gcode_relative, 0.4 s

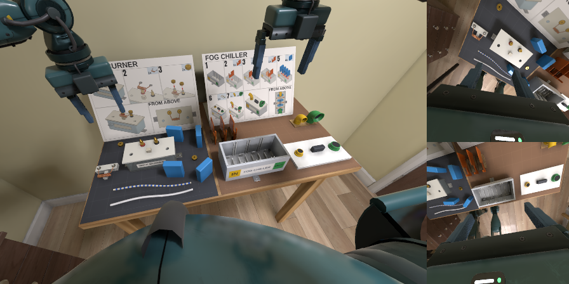R 460 -256 345, -1 1 -100, 0 -100 -1, 110. L 499 181 261, 0 0 -100, 35 -94 0, 65. Base. Camera 106 -17 526, 66 -14 -74, -21 -98 0

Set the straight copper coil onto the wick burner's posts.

T1 G91 G1 X-1.0 Y-3.6 Z-0.2
T2 G91 G1 X-8.2 Y58.9 Z-66.1 A0.1 B0.3 C27.6 S24.0
